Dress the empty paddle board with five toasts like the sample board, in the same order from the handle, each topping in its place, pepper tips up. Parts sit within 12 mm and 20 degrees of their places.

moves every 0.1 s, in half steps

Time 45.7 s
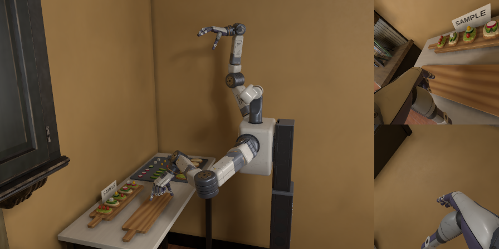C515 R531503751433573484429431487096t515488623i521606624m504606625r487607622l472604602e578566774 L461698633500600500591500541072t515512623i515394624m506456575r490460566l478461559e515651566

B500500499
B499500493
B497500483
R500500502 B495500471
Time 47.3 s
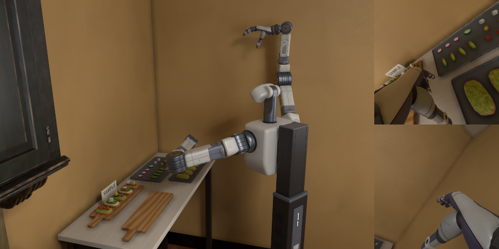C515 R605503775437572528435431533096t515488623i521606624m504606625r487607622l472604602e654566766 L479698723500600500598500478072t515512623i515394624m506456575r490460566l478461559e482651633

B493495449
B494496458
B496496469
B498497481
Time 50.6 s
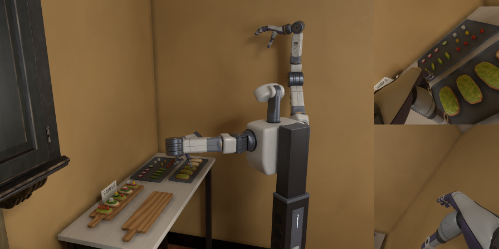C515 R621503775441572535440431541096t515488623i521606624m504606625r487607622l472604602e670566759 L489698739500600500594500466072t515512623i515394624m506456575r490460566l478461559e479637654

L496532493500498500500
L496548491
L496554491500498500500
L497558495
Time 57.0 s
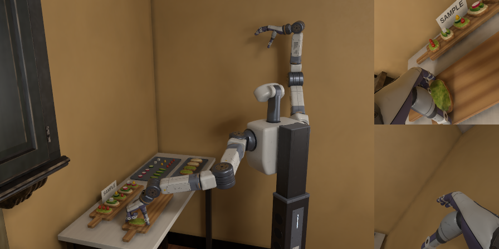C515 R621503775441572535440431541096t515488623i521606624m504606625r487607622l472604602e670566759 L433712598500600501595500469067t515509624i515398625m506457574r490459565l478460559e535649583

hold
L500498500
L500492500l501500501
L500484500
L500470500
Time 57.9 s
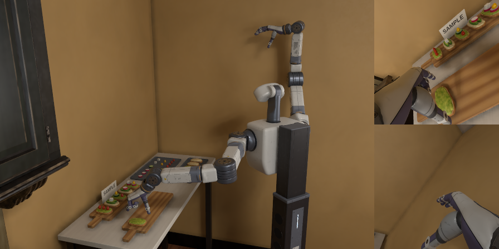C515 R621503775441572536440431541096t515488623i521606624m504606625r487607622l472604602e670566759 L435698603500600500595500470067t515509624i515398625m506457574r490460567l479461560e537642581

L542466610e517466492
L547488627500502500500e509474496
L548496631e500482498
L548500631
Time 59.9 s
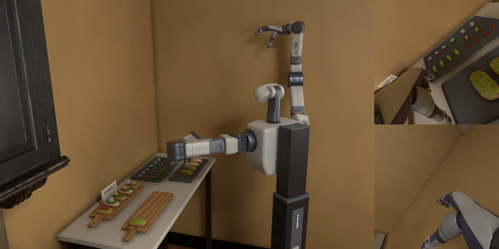C515 R621503775441572536440431541096t515488623i521606624m504606625r487607622l472604602e670566758 L484695732500600500594500466067t515509624i515398625m506457574r490460567l479461560e482637641

L550498630e478492656
L550498630e494492655
L550502630e507496650
L550506630500502500500
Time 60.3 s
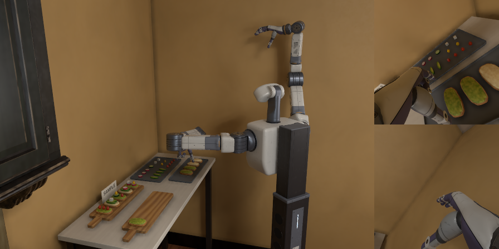C515 R621503775441573535440431541096t515488623i521606624m504606625r487607622l472604602e670566758 L494695758500600500594500466066t515509624i515398625m506457574r490460567l479461560e480636672

L548512629
L547524625
L545534615e547516617
L539540598502502500500
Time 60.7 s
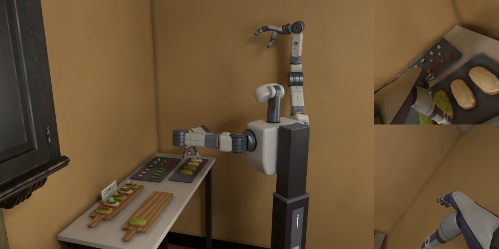C515 R621503775441572536440431541096t515488623i521606624m504606625r487607622l472604602e670566758 L502699780500600499594499465066t515509624i515398625m506457574r490460567l479461560e487638698

L528534574
L515522542
hold
hold
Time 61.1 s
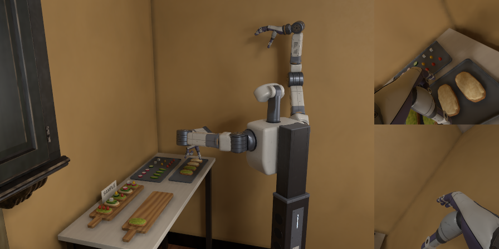C515 R621503775441573535440431541096t515488623i521606624m504606625r487607622l472604602e670566759 L506703790500600500594500465067t515509624i515398625m506457574r490460567l479461560e493641708

hold
hold
L502522500500502502500t500503499i500497499
L503542497
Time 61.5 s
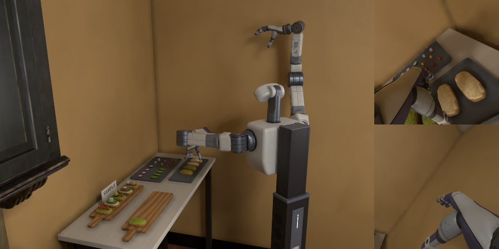C515 R621503775441572535440431541096t515488623i521606624m504606625r487607622l472604602e670566759 L507706790500600500593500464069t515510624i515396624m506457574r490460567l479461560e492642707

L503552497500502500500t500503499i500497499
L500546498500502500500
L500540500e502512502
L500530500t500490502i500510502
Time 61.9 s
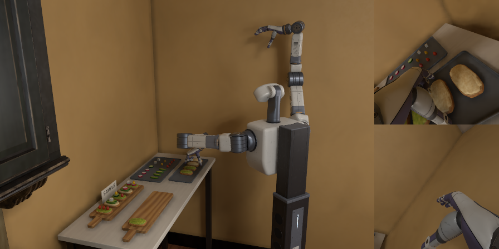C515 R621503775441573535440431541096t515488623i521606624m504606625r487607622l472604602e670566758 L507714790500600500593500463072t515512623i515394624m506457574r490460567l479461560e493646708

L500516500
Lt500493502i500508502m500500498r500499498l500500498
Lt500490500i500506500m501500500r500500499l500501500
Lt500497501i500504501
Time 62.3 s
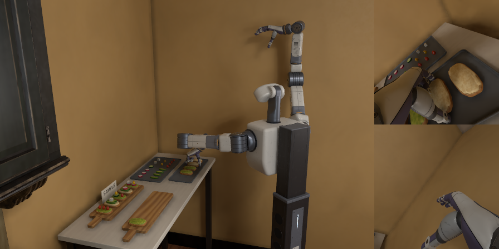C515 R621503775441572536440431541096t515488623i521606624m504606625r487607622l472604602e670566758 L507716790500600500593500463059t515504625i515404625m507457574r490460565l479461559e493647708

Lm500500499r500500499l500500499
L500502500m499500497r500500498
Lt500496500i500504500r500500497l500499498
Lm500500497r500499498l500499498
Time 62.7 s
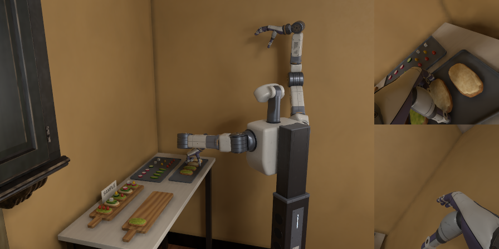C515 R621503775441572535440431541096t515488623i521606624m504606625r487607622l472604602e670566758 L507716790500600500593500463059t515504625i515404625m506457571r490460563l479460557e493647708

L500496500
L500486500
L500470500
L500454498
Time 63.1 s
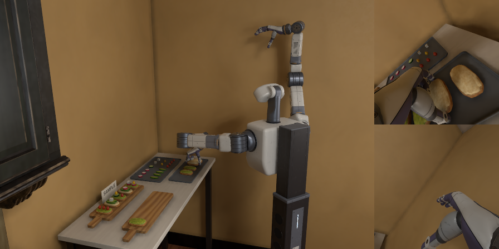C515 R621503775441573535440431541096t515488623i521606624m504606625r487607622l472604602e670566758 L507713790500600500593500463058t515504624i515405625m506456569r490459562l478460556e493646708

L496432489
L490416473e480456472
L477426438e465458440
L462446406e454468408
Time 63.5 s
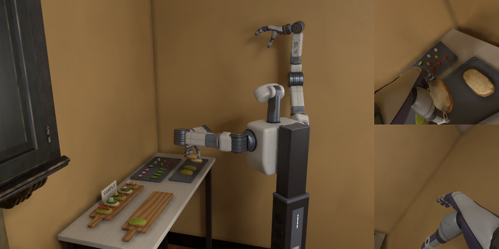C515 R621503775441572535440431541096t515488623i521606624m504606625r487607622l472604602e670566758 L504698781499600500593501463058t515504624i515405625m506456569r490459562l478460556e489638701

L452474381500498498500
L449488374
L450498372
L451500373498498500500
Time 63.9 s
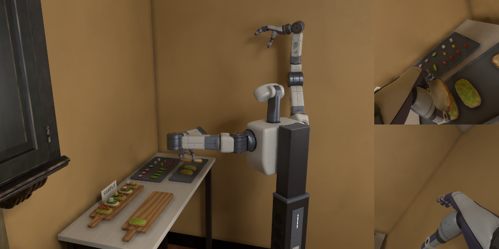C515 R621503775441573535440431541096t515488623i521606624m504606625r487607622l472604602e670566759 L493695756500600501593500464058t515504624i515405625m506456569r490459562l478460556e480637676

L453502373
L453502373
L451500373
L450500372500498500500
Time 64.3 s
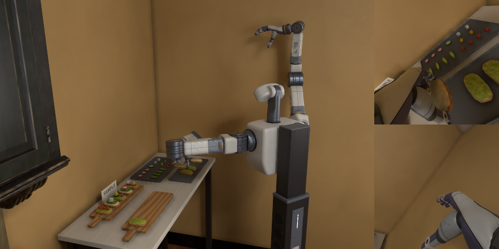C515 R621503775441572535440431541096t515488623i521606624m504606625r487607622l472604602e670566759 L484695731500600500594500465058t515504624i515405625m506456569r490459562l478460556e480637646

L450500372
L451500373
L451500373498498500500e578504359
L450500372e591508368
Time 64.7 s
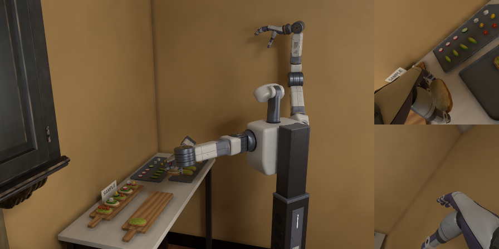C515 R621503775441572535440431541096t515488623i521606624m504606625r487607622l472604602e670566758 L474695705499600500594501466058t515504624i515405625m506456569r490459562l478460556e492637616

L450500372500498500500e599506377
L450500372e605502390
L451500373500498500500e602498411
L450500372e599494426
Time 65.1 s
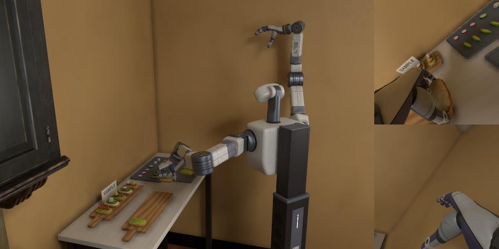C515 R621503775441572535440431541096t515488623i521606624m504606625r487607622l472604602e670566758 L464695680500600500594500467058t515504624i515405625m506456569r490459562l478460556e512638594

L450500372500498500500e593492439
L450500370500498500500e586490453
L451498373e573486466
L448500372e564488472
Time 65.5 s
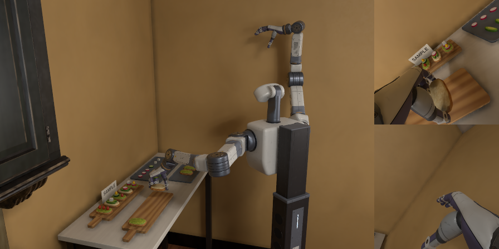C515 R621503775441572535440431541096t515488623i521606624m504606625r487607622l472604602e670566758 L454695654500600501595500468058t515504624i515405625m506456569r490459562l478460556e530636584

L451504373498498500500e547490482
L451508373e538496486
L451518375e527504490
L454530381500498502500
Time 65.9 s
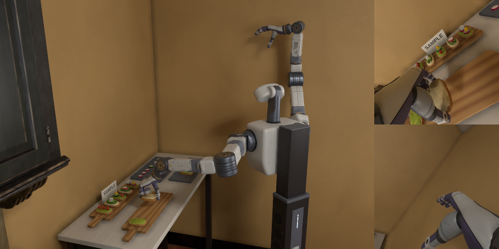C515 R621503775441572535440431541096t515488623i521606624m504606625r487607622l472604602e670566758 L444698629500600500595500469058t515504624i515405625m506456569r490459562l478460556e537635581

L461536402
L472532424
L483520459
hold
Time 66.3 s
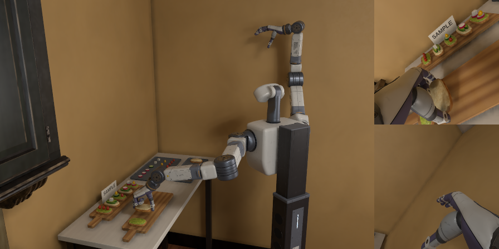C515 R621503775441573535440431541096t515488623i521606624m504606625r487607622l472604602e670566758 L439703615499600501595501469058t515504624i515405625m506456569r490459562l478460556e538639581

hold
hold
hold
L502514500500500498500
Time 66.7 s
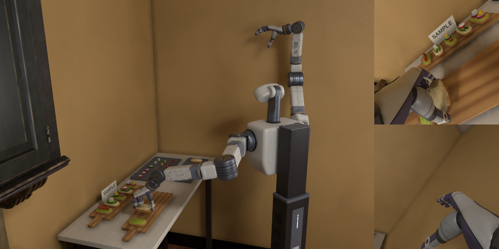C515 R621503775441572535440431541096t515488623i521606624m504606625r487607622l472604602e670566758 L439703616499600500595501469058t515504624i515405625m506456569r490459562l478460556e538639581

L502528500
L502534500
L500530500
L500526500
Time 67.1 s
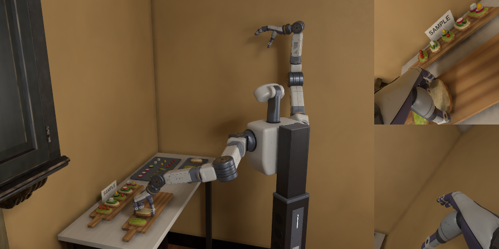C515 R621503775441573535440431541096t515488623i521606624m504606625r487607622l472604602e670566758 L439710615500600500595500469058t515504624i515405625m506456569r490459562l478460556e537640581

L500520500r500500499
Lt500499500i500501500
Lt500501500i500499500r500500501
Lt500503500i500497500r500500501
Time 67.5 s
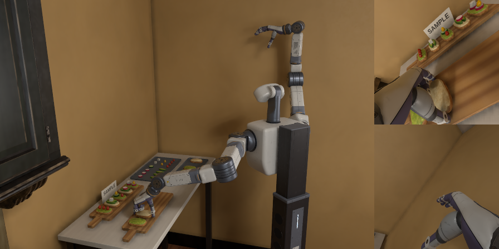C515 R621503775441572535440431541096t515488623i521606624m504606625r487607622l472604602e670566758 L439712615500600500595500469060t515505624i515403625m506456569r490459562l478460556e536641581

Lt500505500i500495500
Li500494500m500500502r500500501l500500501
L500502500m500500503r500500502l500500502
Lm500500504
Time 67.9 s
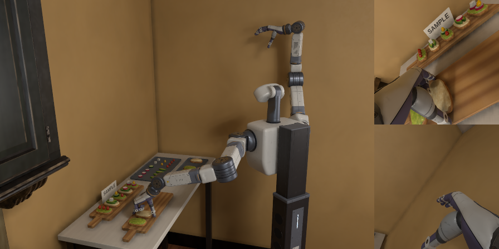C515 R621503775441572535440431541096t515488623i521606624m504606625r487607622l472604602e670566758 L439712615500600500595500469067t515510624i515398625m506457572r490459564l478460558e536641581

L500500500r500500502
L500492500i500499500l500501501
L500482500
L500470500
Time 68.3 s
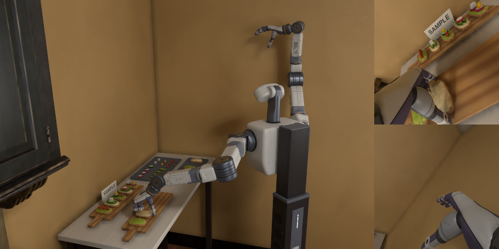C515 R621503775441572535440431541096t515488623i521606624m504606625r487607622l472604602e670566758 L439710615500600500595500469067t515510624i515398625m506457574r490459566l478461559e536641581

L503456503l501500501e509486496
L508440519e509480496
L515430542e509474496
L531444577500502500500
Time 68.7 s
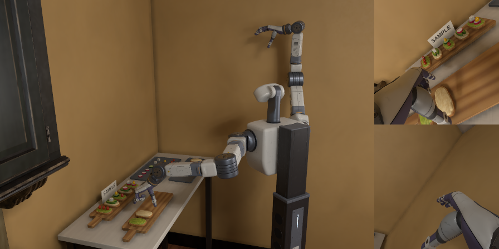C515 R621503775441572536440431541096t515488623i521606624m504606625r487607622l472604602e670566758 L441698621500600500595500469067t515510624i515397625m506457574r490459566l479461560e538637581

L543468607
L549488627500504498500
L550498630e470498511
L550502630e458510515
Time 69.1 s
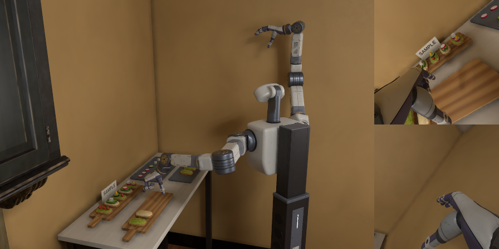C515 R621503775441572535440431541096t515488623i521606624m504606625r487607622l472604602e670566758 L450695643500600499594499467067t515510624i515397625m506457574r490459566l479461560e535632582

L550500628500502500500e449514519
L550500628e438512525
L552500630500504500500e422514539
L550500628e414512549
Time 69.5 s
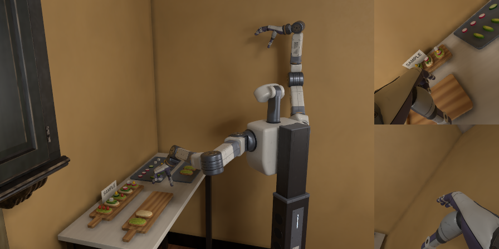C515 R621503775441572536440431541096t515488623i521606624m504606625r487607622l472604602e670566758 L460695668500600499594500466067t515510624i515397625m506457574r490459566l479461560e523635587

L550500630e403508563
L549502627502502500500e400508576
L549502627e399506591
L552500628500502500500e402506609
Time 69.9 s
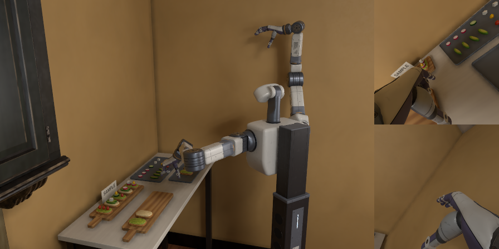C515 R621503775441572535440431541096t515488623i521606624m504606625r487607622l472604602e670566758 L471695697500600500593500464067t515510624i515397625m506457574r490459566l479461560e503637602

L552500630500504498500
L550500630
L550502628
L552506628500502500500
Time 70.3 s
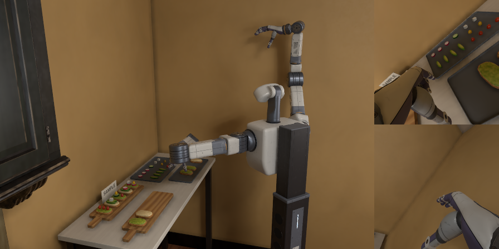C515 R621503775441573535440431541096t515488623i521606624m504606625r487607622l472604602e670566758 L480695720501600500593499463067t515510624i515397625m506457574r490459566l479461560e486637629

L552512628500504500500
L551524624
L547536617e486510646
L539538598500502500500e496510617
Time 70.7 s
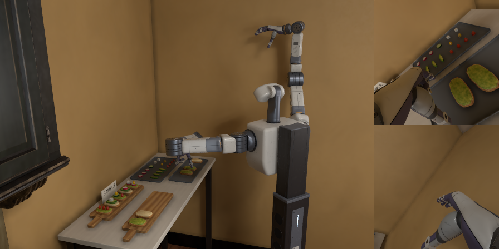C515 R621503775441573536440431541096t515488623i521606624m504606625r487607622l472604602e670566758 L491701747501600499592499461067t515510624i515397625m506457574r490459566l479461560e479639660

L530534573e502510585
L517522539502502500500e504506546
L507508513e501500514
hold
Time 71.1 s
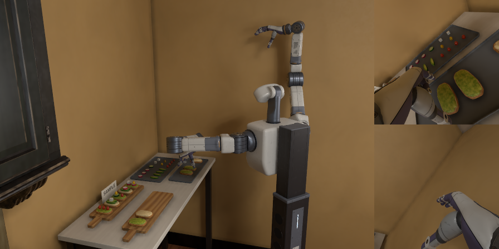C515 R621503775441573535440431541096t515488623i521606624m504606625r487607622l472604602e670566758 L494705755501600500592499461067t515510624i515397625m506457574r490459566l479461560e480640672

hold
hold
L498520500500500502500t500503499i500497499
L498538500500498502500
